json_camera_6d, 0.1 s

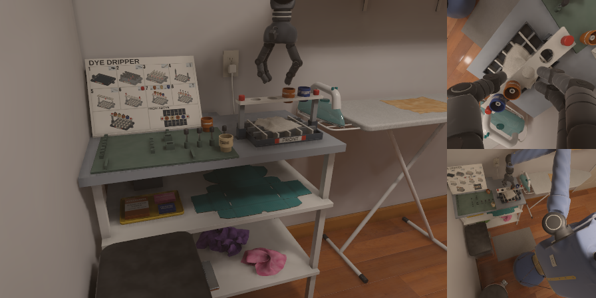R 184 -244 1035, 0 91 42, -85 -22 48, 53, tips 0 -39 177, 15 37 178, -15 36 178. Base. Camera 402, 0 -92 -39
{"arm": {"position": [0.184, -0.244, 1.035], "rotation": [-0.530, 0.357, -0.769, -0.848, -0.219, 0.482], "gripper": 0.053, "thumb": [0.000, -0.039, 0.177], "index": [0.015, 0.037, 0.178], "middle": [-0.015, 0.036, 0.178]}, "base": [0.000, 0.000, 0.000]}

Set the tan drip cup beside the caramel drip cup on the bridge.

{"arm": {"position": [0.140, -0.224, 1.007], "rotation": [-0.390, 0.384, -0.837, -0.921, -0.164, 0.354], "gripper": 0.053, "thumb": [0.000, -0.039, 0.177], "index": [0.015, 0.037, 0.178], "middle": [-0.015, 0.036, 0.178]}, "base": [0.000, 0.000, 0.000]}
